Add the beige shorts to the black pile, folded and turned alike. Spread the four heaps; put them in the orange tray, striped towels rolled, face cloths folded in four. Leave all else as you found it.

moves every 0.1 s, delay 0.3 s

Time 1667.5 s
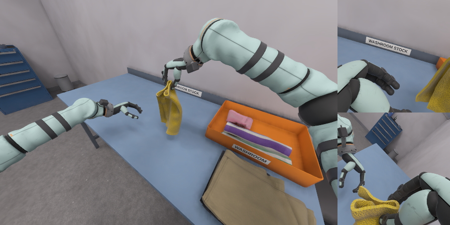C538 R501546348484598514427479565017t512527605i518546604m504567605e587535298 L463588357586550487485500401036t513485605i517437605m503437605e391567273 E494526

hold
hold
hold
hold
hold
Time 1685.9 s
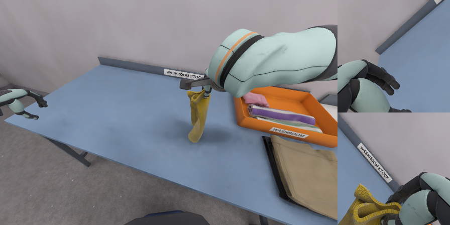C547 R530556324505597524519476595016t510528605i518545604m504567605e598512284 L390573317498598517509517402036t513485605i517437605m503437605e370526216 E494534

hold
hold
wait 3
R501499499
R499503501
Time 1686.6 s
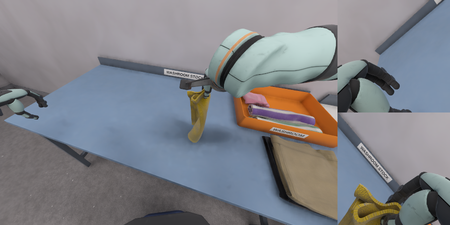C547 R530556324505597524519476595016t510528605i518545604m504567605e598512284 L390573317498598517509517402036t513485605i517437605m503437605e370526216 E494534

R497508503
R496510505
R496509505500501501500
R493508504
R490507504
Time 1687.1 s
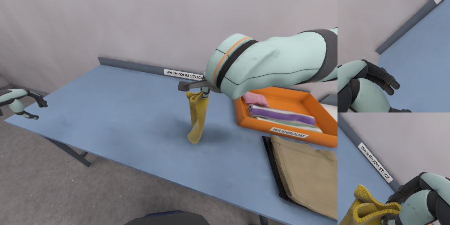C547 R529558325505597524519476595016t510528605i518545604m504567605e597513286 L390573317498598517509517402036t513485605i517437605m503437605e370526216 E494534

R489506504
R489506503
R489506503
R489506504
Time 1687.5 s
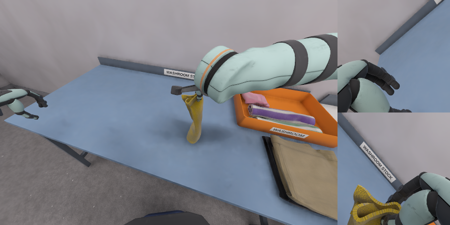C547 R525563328505597523520476595016t510528605i518545604m504567605e593514289 L390573317498598517509517402036t513485605i517437605m503437605e370526215 E494534

R489507504
R489507504
R488507504
R487509504
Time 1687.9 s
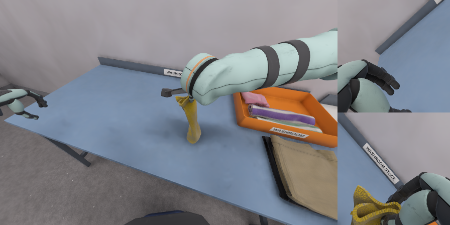C547 R520566330505597523520476595016t510528605i518545604m504567605e587516293 L390573317498598517509517402036t513485605i517437605m503437605e370526215 E494534

R487510504
R487509504
R487509504
R487509504
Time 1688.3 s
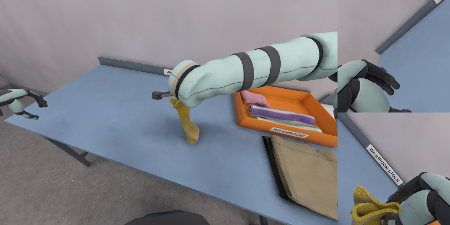C547 R514570332505597523520476595016t510528605i518545604m504567605e581518297 L390573317498598517509517402036t513485605i517437605m503437605e370526215 E494534

R487510504
R487510504
R487510504
R488511504
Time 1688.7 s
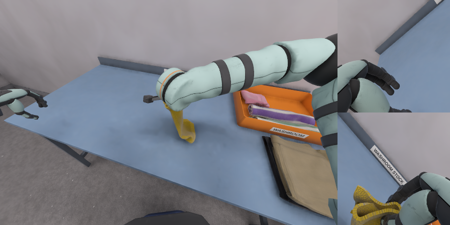C547 R508575334505597523520476595016t510528605i518545604m504567605e574520300 L390573317498598517509517402036t513485605i517437605m503437605e370526215 E494534

R488511504
R488510504
R488510504
R488511504
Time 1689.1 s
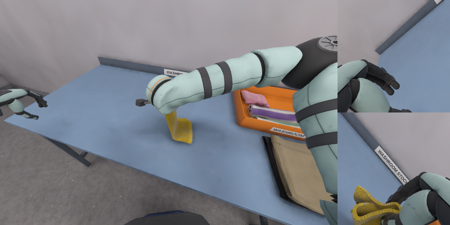C547 R502581337505597523520476595016t510528605i518545604m504567605e567524302 L390573317498598517509517402036t513485605i517437605m503437605e370526215 E494534

R488511504
R489511503
R490511503
R490511503
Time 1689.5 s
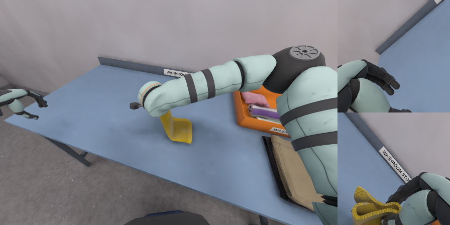C547 R496586339505597523520476595016t510528605i518545604m504567605e561528304 L390573317498598517509517402036t513485605i517437605m503437605e370526215 E494534

R490511504
R490511504
R490511503
R490510503
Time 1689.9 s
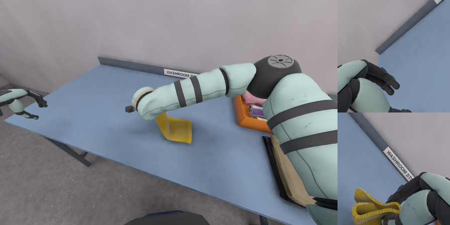C547 R490592341505597523520476595016t510528605i518545604m504567605e555533305 L390573317498598517509517402036t513485605i517437605m503437605e370526215 E494534

R491510503
R491511503
R490512503
R489512503
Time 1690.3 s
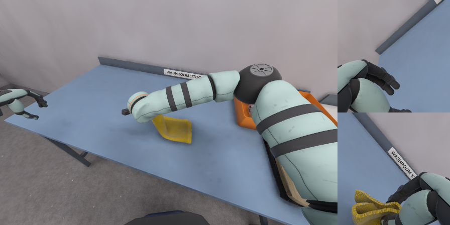C547 R485597343505597523520476595016t510528605i518545604m504567605e550538306 L390573317498598517509517402036t513485605i517437605m503437605e370526215 E494534

R489512503
R490512503
R490512503
R490512503
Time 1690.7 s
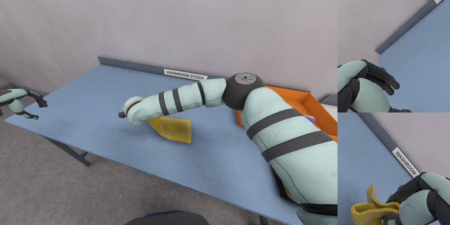C547 R480603345505597523520476595016t510528605i518545604m504567605e545543306 L390573317498598517509517402036t513485605i517437605m503437605e370526215 E494534

R489512503
R488512502
R488512503
R489510503
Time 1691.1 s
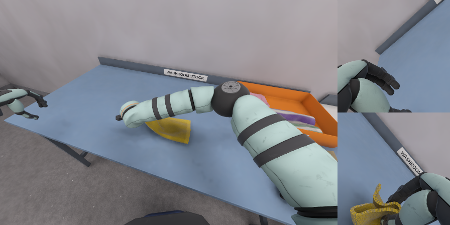C547 R475610347505597523520476595016t510528605i518545604m504567605e539548305 L390573317498598517509517402036t513485605i517437605m503437605e370526215 E494534

R494505501
R499501499
hold
hold
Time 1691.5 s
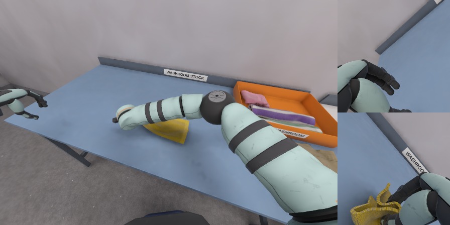C547 R470615349505597523520476595016t510528605i518545604m504567605e533554303 L390573317498598517509517402036t513485605i517437605m503437605e370526215 E494534

hold
hold
R499500499
R498503500
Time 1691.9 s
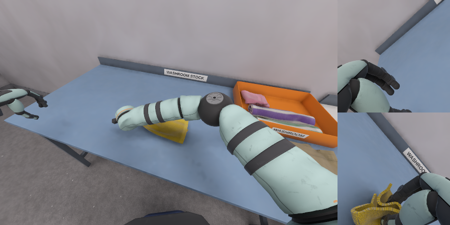C547 R469616349505597523520476595016t510528605i518545604m504567605e532555303 L390573317498598517509517402036t513485605i517437605m503437605e370526215 E494534

R498504500
R498503500
R499501500
hold
hold
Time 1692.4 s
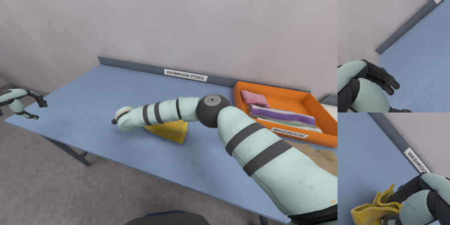C547 R468618349505597523520476595016t510528605i518545604m504567605e531556302 L390573317498598517509517402036t513485605i517437605m503437605e370526215 E494534

hold
hold
hold
R502498498
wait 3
Rt503502499i500500499m500498500
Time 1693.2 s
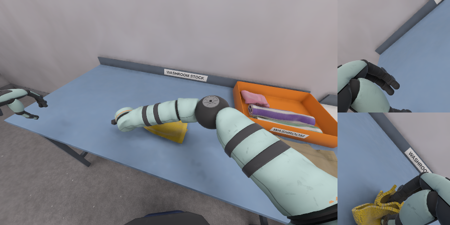C547 R467618349505597524520476595016t510528605i518545604m504567605e531556302 L390573317499598517509517402036t513485605i517437605m503437605e370526215 E494534

R501500500t503491499i500517500m500492500
Rt504483499i500525500m500498501
R501500499t504475498i499532498m500505500
Rt501481499i500519500m500510500
R501498499t499491500i500507501
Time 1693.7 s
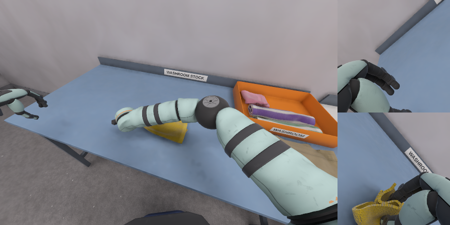C547 R468619350505597524520476595020t512525604i518552605m504563605e531557302 L390573317498598517509517402036t513485605i517437605m503437605e370526215 E494534

R501497499i500498502
R501496499i500497501m500502500
R501496498
R501495498
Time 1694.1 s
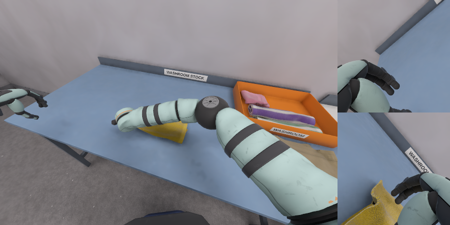C547 R467619350505597524520476595057t513505604i518576605m504572605e530557302 L390573317498598517509517402036t513485605i517437605m503437605e370526215 E494534

R501494499
R502491499
R503488499
R504481498
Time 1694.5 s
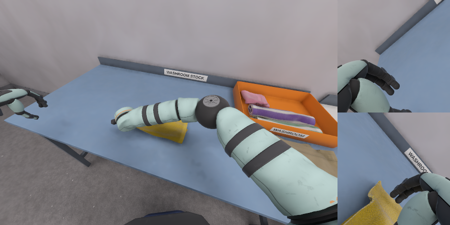C547 R467618349505597524520476595055t512505604i517573606m504573605e531556302 L390573317499598517509517402036t513485605i517437605m503437605e370526215 E494534

R507476497
R513479497
R517483496
R519485495
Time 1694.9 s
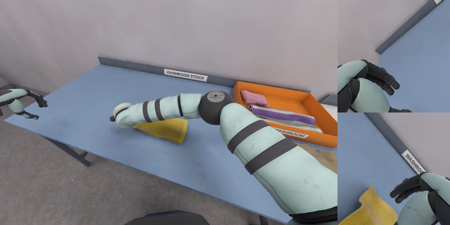C547 R468612349505597524520476595055t512505604i517573606m504573605e532553303 L390573317499598517509517402036t513485605i517437605m503437605e370526215 E494534

R520486495
R519486495e516487503
R519486496
R522489496
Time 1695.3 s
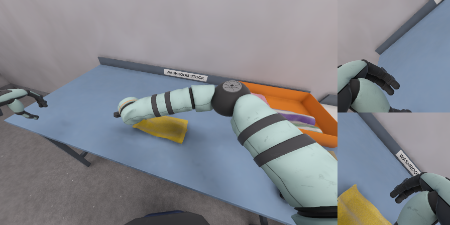C547 R476605348504597524520476595055t512505604i517573606m504573605e540547305 L390573317499598517509517402036t513485605i517437605m503437605e370526215 E494534

R525492496499500500500
R527494496
R527495496498500500500
R526495496
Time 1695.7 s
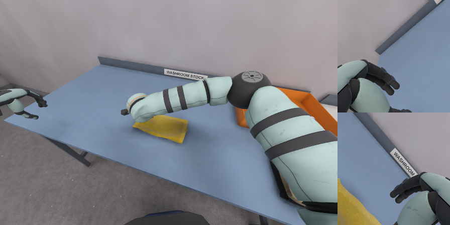C547 R483600346504597524520476595055t512505604i517573606m504573605e549542306 L390573317499598517509517402036t513485605i517437605m503437605e370526215 E494534

R526494496
R526494496499501500500
R524495496498501500500
R515496498
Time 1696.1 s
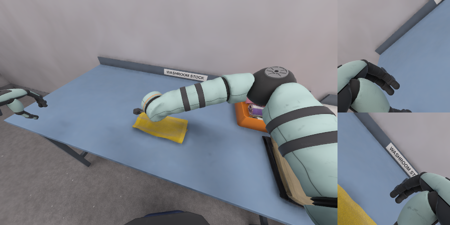C547 R496598344504597522519478596055t512505604i517573606m504573605e560539306 L390573317499598517509517402036t513485605i517437605m503437605e370526215 E494534

R506498499
R501499499
hold
hold
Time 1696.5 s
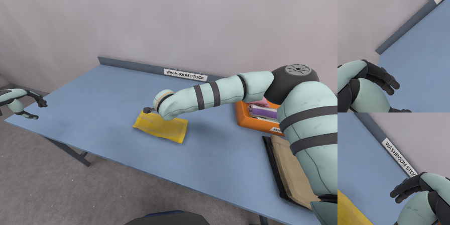C547 R504597344504598520520479596055t512505604i517573606m504573605e569537305 L390573317498598517509517402036t513485605i517437605m503437605e370526215 E494534

hold
R509502502497499500500t500506500i500495500m500495500
R516507504495498501500i500490500
R518508505494498502500m500495500
